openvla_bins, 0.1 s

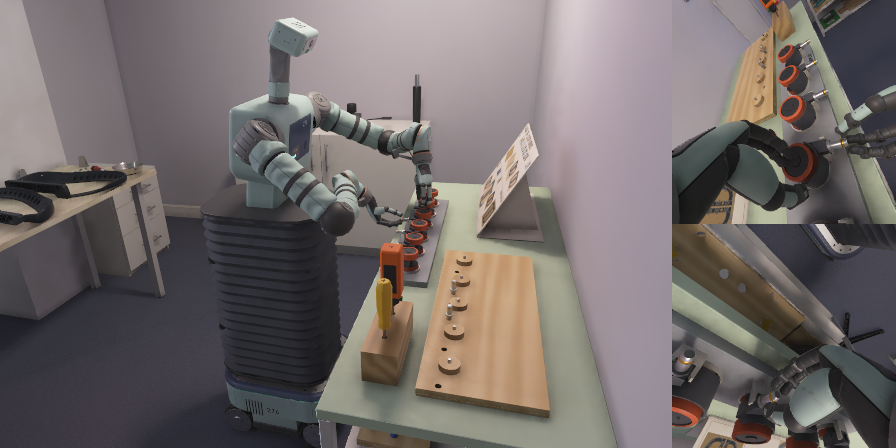R 200 -18 1559, 96 16 -23, 5 71 71, 17, tips 13 24 104, 20 52 105, 5 56 105. L 271 -75 1553, 1 85 52, -23 -51 83, 31, tips 13 -18 104, 20 -62 105, 6 -61 106. Base. Camera 661, -5 -92 -40

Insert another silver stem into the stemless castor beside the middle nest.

125 120 126 143 126 138 100 128 128 129 128 128 128 128 128 128 128 126 130 128 128 128 98 128 128 128 128 128 128 128 128 128 128 128 128
